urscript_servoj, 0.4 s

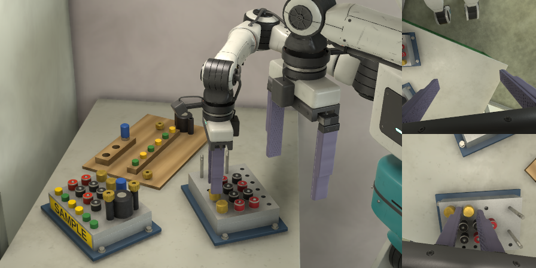R joints 105 65 -100 115 -84 90 66, 407 -300 101, 1 -1 -100, -29 -96 0, 32. L joints 139 13 -111 74 -43 98 -125, 437 57 343, 0 0 -100, 0 100 0, 128. Torso joints 317. Base. Camera 946 826 894, -36 -80 -47, -91 40 1
servoj([1.8295, 1.1366, -1.7507, 2.0123, -1.4618, 1.5711, 1.1593]) # right
rq_move(191) # right
servoj([2.4250, 0.2238, -1.9327, 1.2877, -0.7492, 1.7021, -2.1790]) # left
rq_move(0) # left
set_torso([0.317])
set_base([0.000, 0.000, 0.0000])

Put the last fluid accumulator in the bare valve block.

servoj([1.8288, 1.1235, -1.7463, 1.9815, -1.4342, 1.5878, 1.1422]) # right
rq_move(255) # right
set_base([0.000, 0.000, 0.0003])
